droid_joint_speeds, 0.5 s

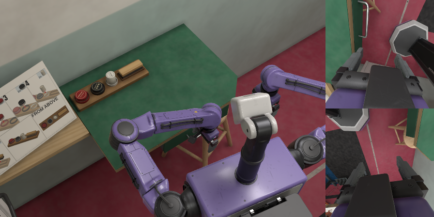R joints 106 85 77 131 -51 -110 -20, 377 -300 929, 1 1 -100, 98 21 1, 94. L joints 100 14 77 112 -63 -94 47, 369 -28 878, 11 1 -99, -97 -19 -11, 94. Torso joints 701. Base. Camera -371 440 2368, 53 -21 -82, -40 -92 -2

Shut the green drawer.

[0.00, 0.01, 0.00, 0.00, 0.00, 0.00, -0.01, 0.00, 0.00, -0.01, 0.00, 0.00, 0.00, 0.00, 0.00, 0.01, 0.000, 0.000, 0.000, 0.000]
